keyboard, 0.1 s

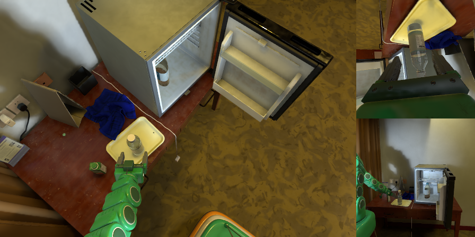R -183 925 231, -1 61 79, -100 0 -2, 78. Camera 1051, -2 92 39, 100 2 0

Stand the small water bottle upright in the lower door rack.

-
